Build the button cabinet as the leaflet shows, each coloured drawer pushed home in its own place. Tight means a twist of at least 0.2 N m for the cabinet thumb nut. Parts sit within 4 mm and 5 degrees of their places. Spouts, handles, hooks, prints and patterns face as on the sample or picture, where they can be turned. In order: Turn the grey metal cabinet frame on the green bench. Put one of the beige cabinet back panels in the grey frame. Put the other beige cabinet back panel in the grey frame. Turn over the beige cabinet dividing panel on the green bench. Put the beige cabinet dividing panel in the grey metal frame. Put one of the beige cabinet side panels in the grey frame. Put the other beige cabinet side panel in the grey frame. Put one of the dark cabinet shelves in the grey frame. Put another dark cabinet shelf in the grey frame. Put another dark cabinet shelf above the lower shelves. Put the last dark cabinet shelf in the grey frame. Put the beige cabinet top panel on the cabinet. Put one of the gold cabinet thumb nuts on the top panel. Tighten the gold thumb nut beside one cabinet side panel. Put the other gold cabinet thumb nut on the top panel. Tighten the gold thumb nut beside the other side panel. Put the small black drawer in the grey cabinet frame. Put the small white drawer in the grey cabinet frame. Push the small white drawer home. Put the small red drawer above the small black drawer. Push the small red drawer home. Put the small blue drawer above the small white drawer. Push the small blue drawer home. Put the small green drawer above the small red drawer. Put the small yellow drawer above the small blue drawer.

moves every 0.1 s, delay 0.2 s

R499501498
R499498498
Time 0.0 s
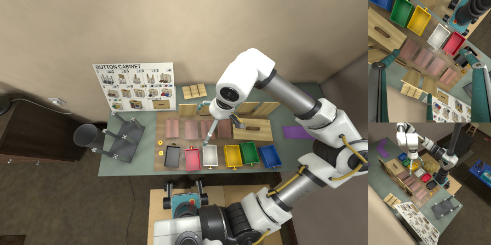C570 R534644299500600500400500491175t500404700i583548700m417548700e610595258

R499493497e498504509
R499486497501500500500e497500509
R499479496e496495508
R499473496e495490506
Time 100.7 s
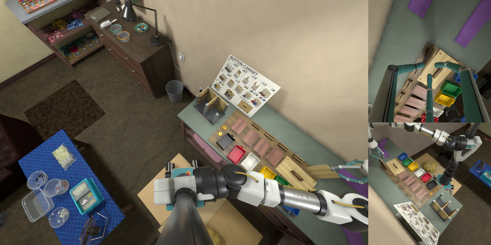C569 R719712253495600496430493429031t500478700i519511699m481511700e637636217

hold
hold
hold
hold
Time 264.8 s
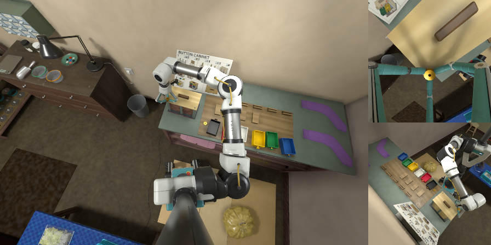C570 R474719371500600500501500400021t500483667i515509667m485509667e553627330

hold
hold
Ri490494494m510491493
Rt500506497i492495496m508493495
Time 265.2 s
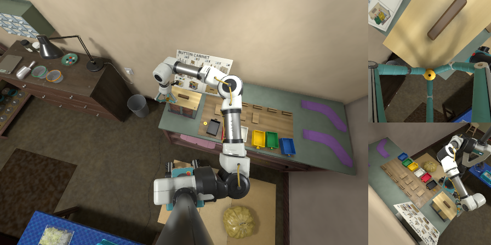C570 R474719371500600500490500400021t500483667i515509667m485509667e553627329

R500500499500498500500t500502499i497498499m503498499
R500500499500495500500t500499500i501500500m500501500
R500500499500489500500t500499500i501501500m499501500
R499500498500483500500t500498500i501501500m499501500
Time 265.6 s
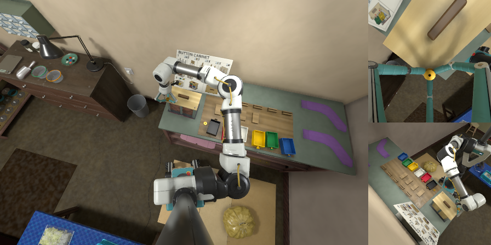C570 R474719371500600500491500400022t500483667i515509667m485509668e553627329

R499501498500473500500t500497500i502501500m498501500
R499501498500465500500t500497500i503501500m497501500e492510503
R499501498500464500500
R499500498500470500500t500499500
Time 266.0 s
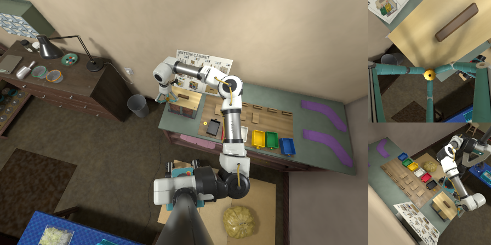C570 R474719371500600500507500400027t500480667i517510668m483511668e553628330

R499500498500480500500t500499500
Ri501500500
hold
Rt500499501
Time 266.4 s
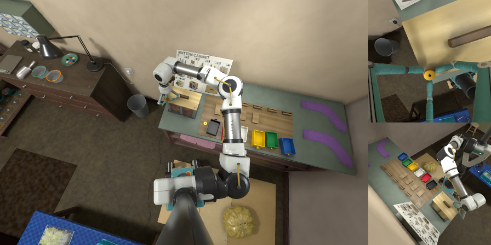C570 R473719371500600500542500409032t500478667i519511668m480512668e553628330

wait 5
R499499498t500506500i495498500m505497500
hold
Rt500506500i496497500m505497500
R500499498t500502500i496497500m500500499
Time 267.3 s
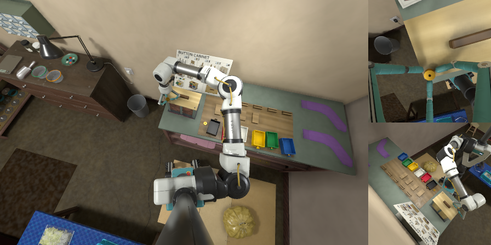C570 R473719371500600500543500410030t500479668i519511668m482511668e553628330

Rt500508495i491495495m509494494
R500500498501502500500t500515490i483491489m518489488
R499500498501510500500t500515490i484491489
R499499498500520500500
R499499498500528500500t500515490i482490488m520488488
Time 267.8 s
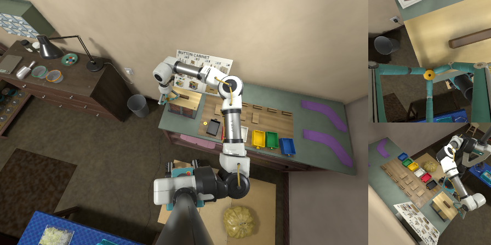C570 R473719371500600500543500410021t500484667i514508667m485509667e553628330

R499499498500532500500t500517489i479488486m522487486
R499499498501531500500t500519488i477487484m524486484
R499499498501530500500
R499499498501526500500
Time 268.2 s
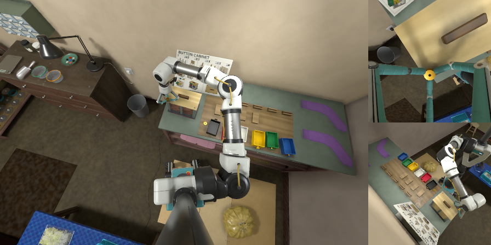C570 R473719371500600500519500402021t500484666i515508667m485509667e553627329

R499499498500523500500
R499499498500520500500
R500499498500517500500i475488483m523484484
R500499498501515500500
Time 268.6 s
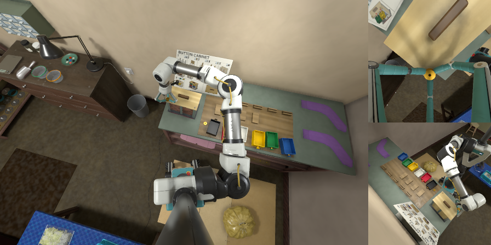C570 R473719371500600500489500401021t500485666i515508667m486510667e552626329

R500499498501514500500
R500499498501513500500
R500499498501513500500i474490483
R499499498501513500500
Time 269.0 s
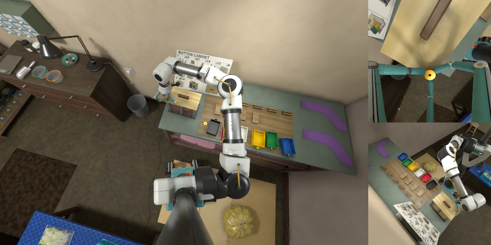C570 R473719371500600500472499404021t500484666i516507667m486510667e552626329

R499499498501513500500
R499499498501513500500
R499499498500513500500
R499499498500513500500i473491483m522482484
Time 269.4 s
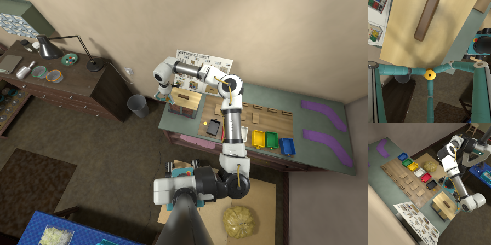C570 R474719371500600500461500408021t500485666i516507667m486511667e552625329

R500499498501513500500
hold
hold
Ri472493483m521481484
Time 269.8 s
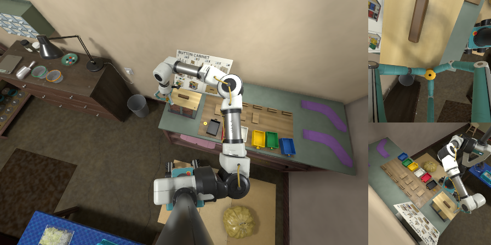C570 R473719371500600499448499415021t500485666i517507667m486511667e552625328

hold
hold
hold
Rt500518489i472494482m520480484
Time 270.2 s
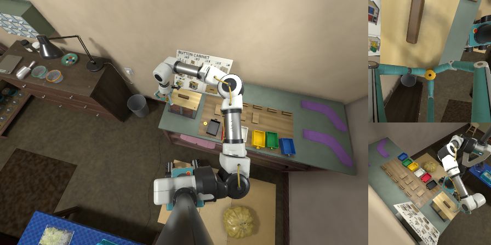C570 R474719371500600500445500416021t500485666i516507667m486511667e552624328

R500498497
hold
hold
Ri471494482m521479484
hold
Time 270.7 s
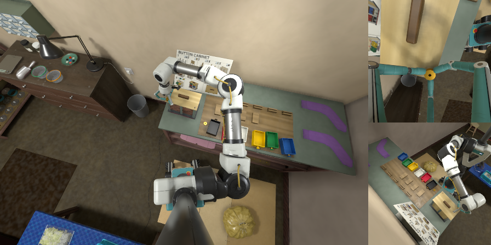C570 R474719371500600500445500416021t500485666i516507667m486511667e552624328

hold
Rt500509495i485496492m511489493
R500498498500502499500t500499500i500499500m501500500
Ri501500500m500501500
Rt500499500i501501500m499501500
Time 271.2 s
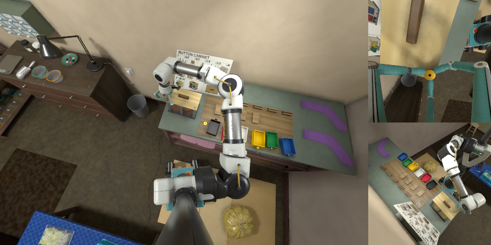C570 R474719371500600500445500417021t500484667i516507667m486511668e553624328

Rt500499500i502501500m498500500
R499501498t500498499i502502499m498500499
R499501498t500492500i505504500m494502499
Rt500493500m495501499
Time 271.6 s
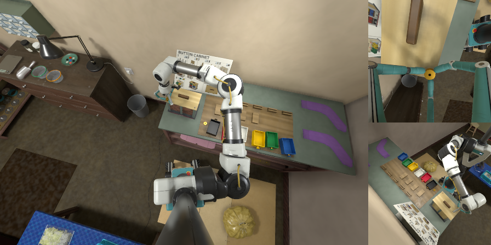C570 R474718371500600500444500417026t500482667i518508668m483512668e552624328

Rt500496501
Ri501501500
hold
Ri500501500
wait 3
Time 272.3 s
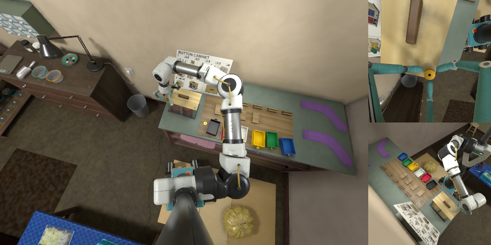C570 R474718371500600500444500417038t500475667i522512668m478513667e552624328

hold
R499501498
R499502499
hold
R499501499
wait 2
R500493497500499500500
R502485496500496500500
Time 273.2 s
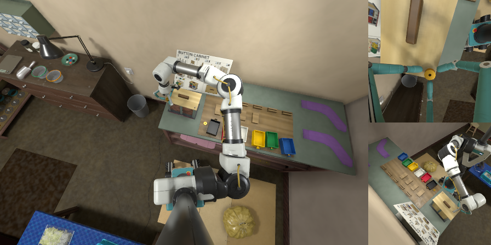C570 R474719371500600500444500417038t500475667i522513668m478513667e551624329

R512476492500484500500
R523473487499470500500
R532477480498459499500
R535486473498453499500e533500497
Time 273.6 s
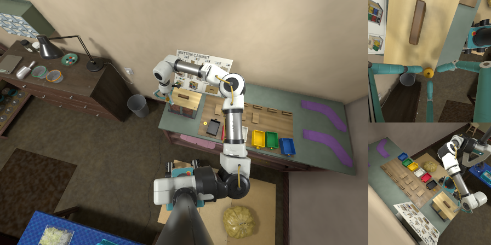C570 R476714370500600500451500413038t500475667i522513668m478513667e553622328

R534495468498451499500e533503497
R533502464497450500500e534507497
R532507461497450500500
R531511459497450500500
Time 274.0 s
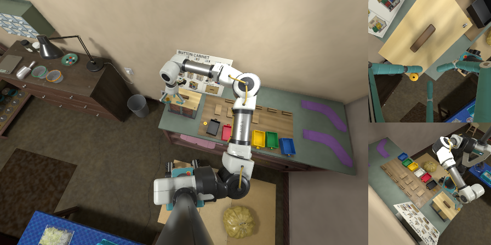C570 R486709362501600499500499400038t500475667i522513668m478513667e565619326

R531514457497450500500
R531515456496450500500
R531516455496450500500
R531516456496450500500e530518495
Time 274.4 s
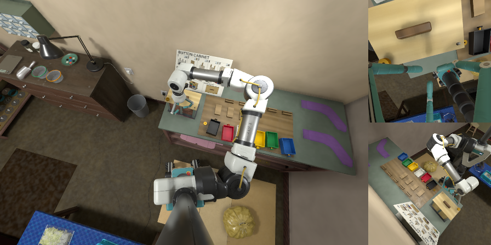C570 R497713349502600497552496415038t500475667i522513668m478513667e578621324

R530517455496450501500e531516493
R530517455496451501500
R530517455495451502500
R530517456495450502500
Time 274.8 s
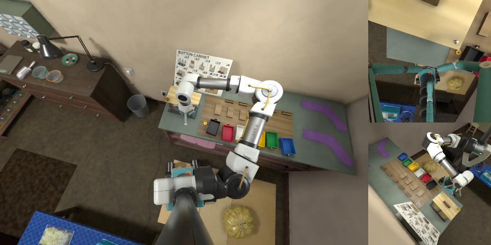C570 R507718336504600495589494455038t500475667i522513668m478513667e588625321

R530517458495450502500
R530518460495450502500e529519489
R530519465495451503500e528518487
R529520471495451503500
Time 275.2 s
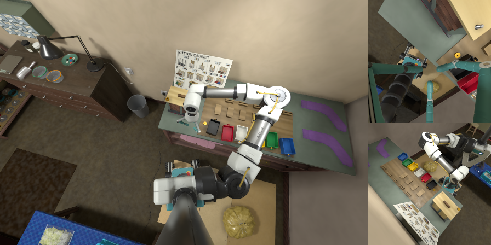C570 R517723322505600492600495509038t500475667i522513668m478513667e598631318

R528522481495451503500
R527524491494450503500
R527527503494450503500e519523490
R526530515494451504500e516521491
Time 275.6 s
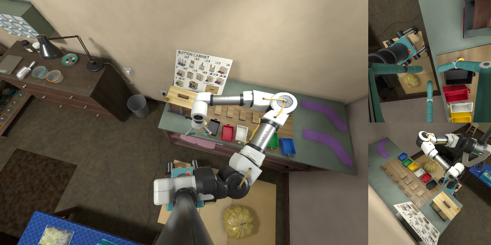C570 R526729314506599491581500559038t500475667i522513668m478513667e607635313

R525533530494451504500
R524535542495451504500
R524538552494451505500
R523538555495452505500
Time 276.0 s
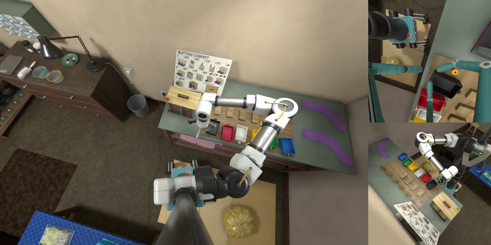C570 R534739320508599488539508592038t500475667i522513668m478513667e613642311

R519536548495460504500
R514533536497469503500
R508526521499481502500
R503518510500490501500
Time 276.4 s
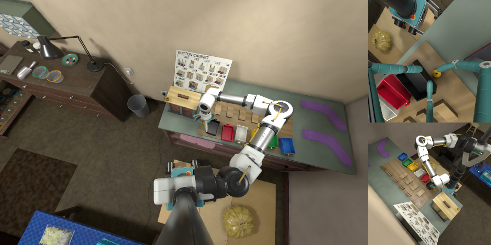C570 R541751336509598485491516598038t500475667i522513668m478513667e613649311

hold
R499505500
hold
R499501498
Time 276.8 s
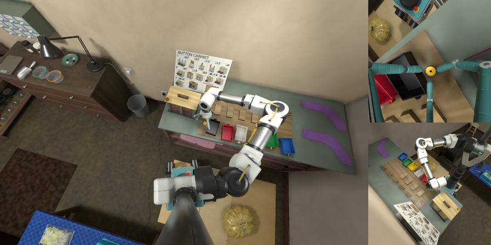C570 R543757341510598486479516596038t500475667i522513668m478513667e611653312

hold
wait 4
R499504499
R499508499
R500512499e493505506
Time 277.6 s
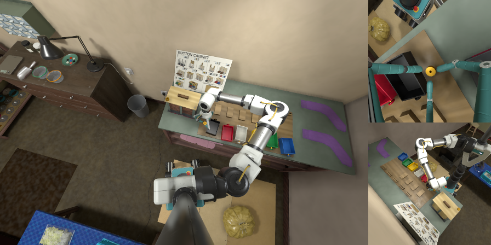C570 R543757340510598486479516596038t500475667i522513668m478513667e611653312

R500513499
R500510499
R499508499
hold
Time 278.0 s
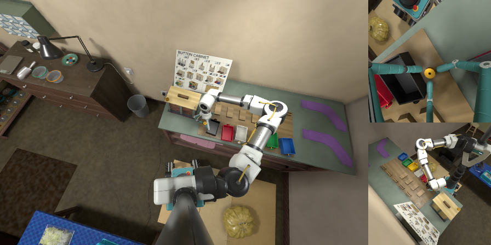C570 R543760340510598486479516596038t500475667i522513668m478513667e611653313

hold
hold
hold
Rt500503500i497498500m502498500
Rt500505500i496497500m504497500
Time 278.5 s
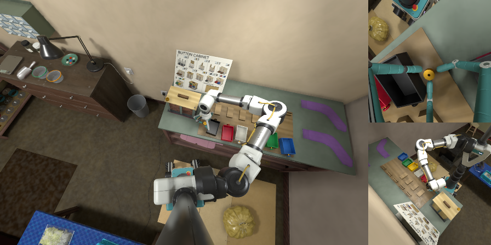C570 R543761340510598486479516596038t500475667i522513668m478513667e610654313

Rt500505500i496497500
Rt500505500i495498500m504498500
Rt500505500i495498500m504498500
Rt500505500i495498500m504498500
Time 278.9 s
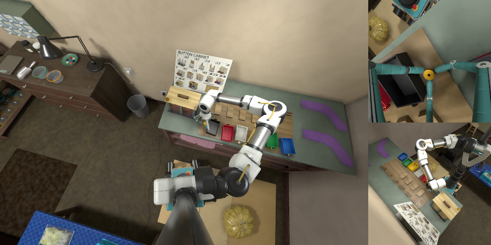C570 R543761340510598486479516596028t500480667i518510668m482511667e610654313

Rt500501499i499499499m501499499
Rt500506496i493495495m507496496
Rt500512492i486491490m514492491
Rt500516490i481489488m519489489
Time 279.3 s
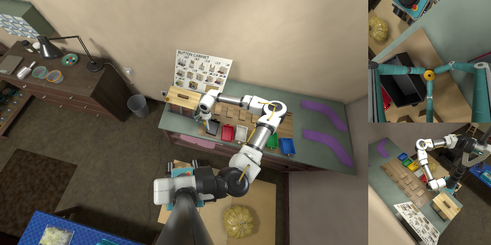C570 R543761340510598486479516596023t500483668i515509668m484510668e610654313

Ri482489489
Rt500513493i483489490
Rm518490488
hold
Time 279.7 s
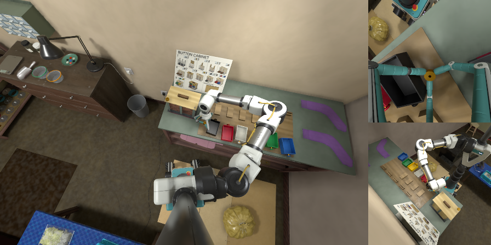C570 R543761340510598486479516596020t500485665i514509666m485509667e610654313

hold
hold
R499493498
R499484498500499500500
R497467498501495502500
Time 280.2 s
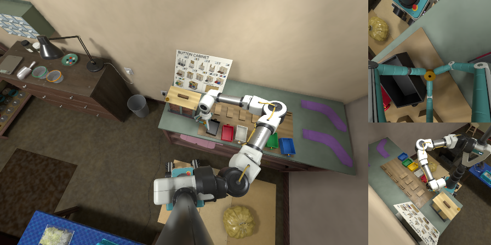C570 R543761340510598486479516596020t500485665i514509666m485509667e610654313

R495453497502488504500
R490438496504478506500
R487429495506470508500e512474487
R482425500507466508500t500512494m519490487e507472491
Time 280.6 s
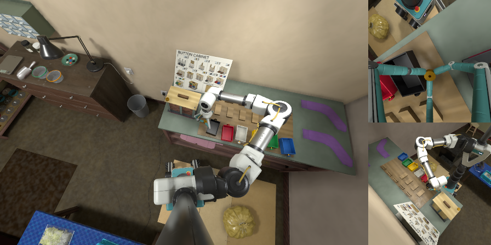C570 R542751340508599488471514595020t500485665i514509666m485509667e612650311

R478426508507468507500e500474496
R473431521506476505500e487476507
R468439532504484503500e475477517
R464450541e462479526
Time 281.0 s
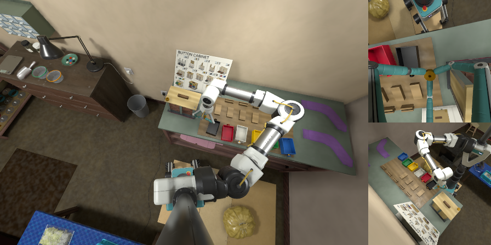C570 R536727342502600497440503580020t500485665i514509666m485509666e616641307

R463462544501496501500
R469484535
R477503522
R487513509
